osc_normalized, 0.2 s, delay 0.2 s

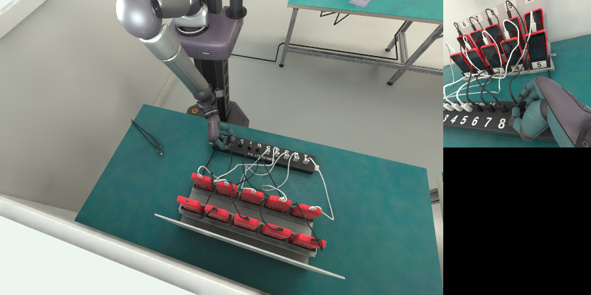R 436 270 43, 11 79 -60, 99 -14 0, 0, tips 19 36 106, 19 55 109, 6 45 63, -10 44 55, -21 42 49. Base. Camera 796 372 754, -42 -18 -89, -28 96 -6

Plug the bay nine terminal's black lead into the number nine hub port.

[0.001, 0.001, 0.034, -0.026, -0.009, 0.000, 1.00, 0.000, 0.000, 0.000, 0.000, 0.000, 0.000, 0.000, 0.000, 0.000, 0.000, 0.000, 0.000, 0.000, 0.000, 0.000, 0.000, 0.000, 0.000]
